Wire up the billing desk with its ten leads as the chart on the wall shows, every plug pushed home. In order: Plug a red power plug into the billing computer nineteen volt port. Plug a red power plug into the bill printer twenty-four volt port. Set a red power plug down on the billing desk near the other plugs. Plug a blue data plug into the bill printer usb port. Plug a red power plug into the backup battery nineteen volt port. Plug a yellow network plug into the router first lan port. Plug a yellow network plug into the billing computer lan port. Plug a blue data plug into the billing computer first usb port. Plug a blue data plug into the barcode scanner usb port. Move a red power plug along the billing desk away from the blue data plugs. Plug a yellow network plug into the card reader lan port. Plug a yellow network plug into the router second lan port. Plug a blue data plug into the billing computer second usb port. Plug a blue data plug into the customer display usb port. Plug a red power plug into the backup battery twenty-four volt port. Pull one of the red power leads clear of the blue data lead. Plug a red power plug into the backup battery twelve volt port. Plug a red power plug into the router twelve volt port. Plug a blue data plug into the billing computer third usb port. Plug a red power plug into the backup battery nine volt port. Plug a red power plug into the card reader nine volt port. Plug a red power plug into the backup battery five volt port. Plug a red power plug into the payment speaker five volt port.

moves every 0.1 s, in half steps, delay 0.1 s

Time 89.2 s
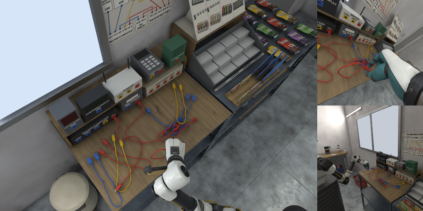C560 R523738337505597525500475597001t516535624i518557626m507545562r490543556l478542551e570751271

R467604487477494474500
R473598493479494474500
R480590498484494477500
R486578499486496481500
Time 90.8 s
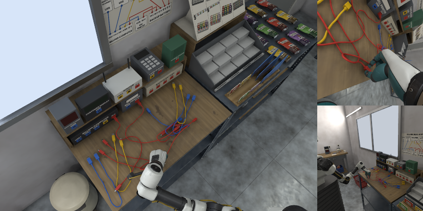C560 R516775335534594502491501600003t517533624i516557626m507545562r490543556l478542551e569750272

Rt500497500i500503500
Rt500495500i500505500
Rt499492500i499510499m500499505r500498504l501498503
Rt499495500i499508500m500499504r500499504l500499503
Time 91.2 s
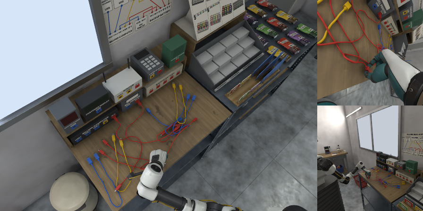C560 R516775335534594502491501600011t517528624i516562626m507545563r490542556l478542552e569750272

Rt499499500i499505500m500499508r500498507l501498505
Rt499501500i499501500m499500504l500499503
R500486498m499501504r500500504l500500502
R500474498i500499500m500500502r500500502l500500502
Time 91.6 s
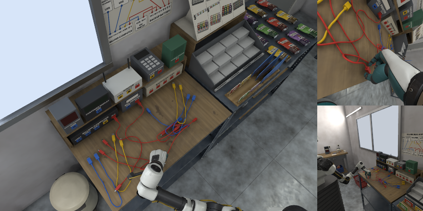C560 R516775335534594502491501600014t516527624i515567626m506544570r490540563l478540556e569750272

R500452498m500500502r500500502
R502436498m500500502
R502428498m500500502r500500502l501500501
R502434498m500500502l501500501
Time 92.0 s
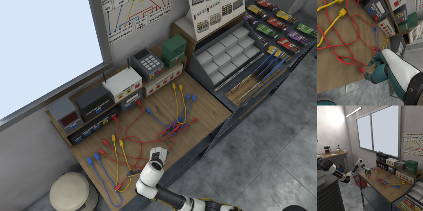C560 R516763335534594502491501600014t515527624i515567626m506544572r490541565l478540558e566748273

R500450498
R502466498m500500501l500499501
R502482498
R502490498
